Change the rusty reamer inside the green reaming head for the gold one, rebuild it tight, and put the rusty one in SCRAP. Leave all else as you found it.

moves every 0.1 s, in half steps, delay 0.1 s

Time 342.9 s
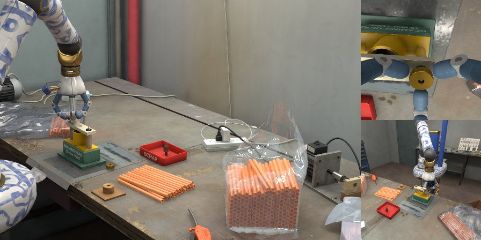C519 R420649691500600500465500594030t500477633i520512632m480511632e409546622

R500500500500384500500
R500498500500384500500
R500498500499384502500
R501500498499382502500
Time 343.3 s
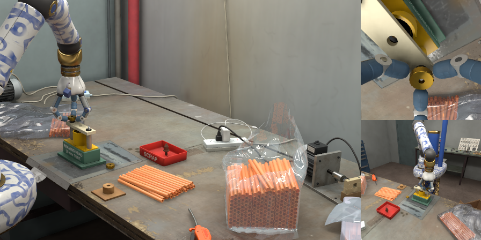C519 R420649691500600500407500536030t500477633i520512632m480511632e415548620

R500500500502382501500
R498500499502384501500
R500498500502384501500
R500500500500388500500
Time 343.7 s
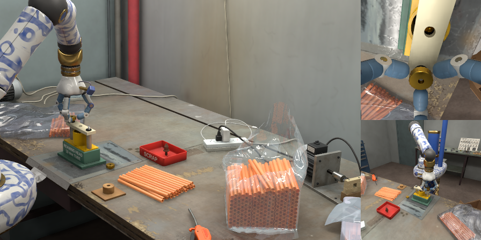C519 R420649691500600500412500453030t500477633i520512632m480511632e422551618

R500500500500406500500
R500500500502432501500
R500500500502464501500
R501500498500488500500
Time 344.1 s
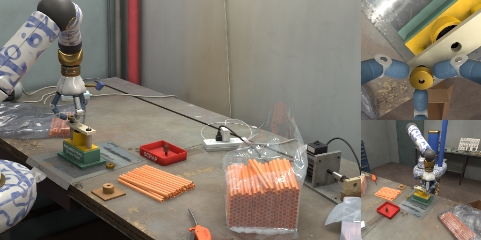C519 R420649691500600500454500411030t500477633i520512632m480511632e427554617

hold
hold
R500498500500502500500t500503500i498499500m502499500
R500500500500504500500t500505500i496498500m504498500
R500500500500512500500t500505500
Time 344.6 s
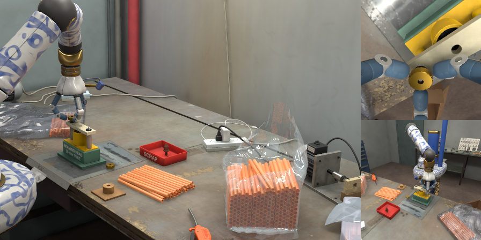C519 R420649691500600500456500410029t500478633i520512632m480511632e427554617

R500500500500524500500t500504500i496498500m504498500
R500500500500546500500t500498500i496498500m500500501
R500500500500570500500t500501498i496498498m503498498
R500500500500592500500t500506495i491495493m509494493
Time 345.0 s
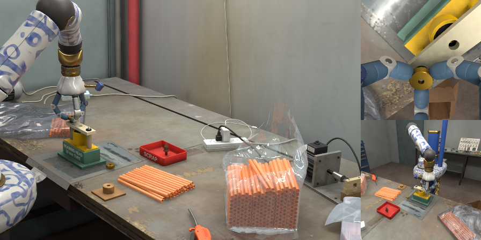C519 R420649691500600500440500420022t500481633i517510633m483510633e426553617

R500500500498606499500t500511493i486492489m515491489
R500498500498612499500i485492489m515490489
R502498501498614499500i486492490m513490490
R502498501500612500500e475488507
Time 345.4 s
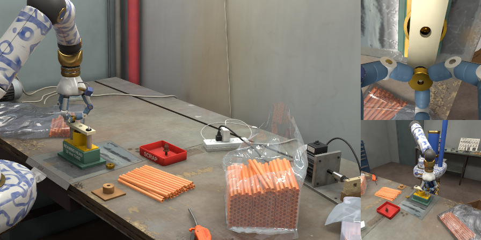C519 R420649691500600500402500480019t500483631i515508631m486510631e420550619

R502498501500612500500m512490491
R502498501500614500500
R502498501498614499500
R503498499498612499500
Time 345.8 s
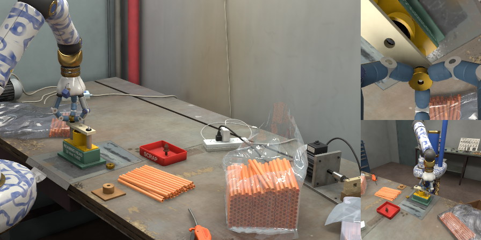C519 R420649691500600500419500558018t500483631i515508631m486510631e414547620

R503498499498612499500
R503498499500612500500
R503498499500612500500
R501498498500614500500
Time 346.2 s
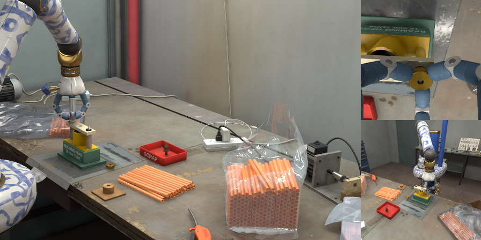C519 R420649691500600500486500599018t500482631i515508631m486510631e408546622

R501498498498614499500
R501498498498614499500t500510494i485495490
R501498498500612500500
R501498498501612498500m510488492
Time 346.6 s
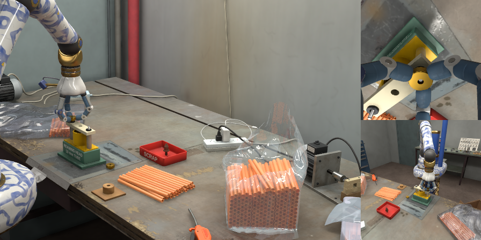C519 R420649691500600499564501577018t500482631i516507631m487511631e402545624

R502498501501608498500
R500500500500490500500
Ri483498490m508487491
hold
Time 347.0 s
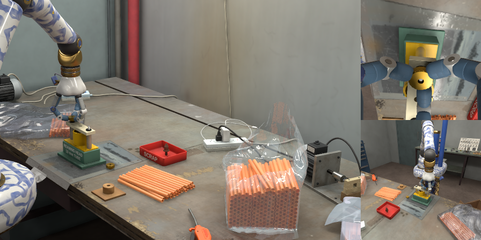C519 R420649691500600500592500538019t500482631i516506631m487511631e399545625

hold
Ri486494491m511489491
R501500498500502500500
R501500498500514500500
R501500498500530500500
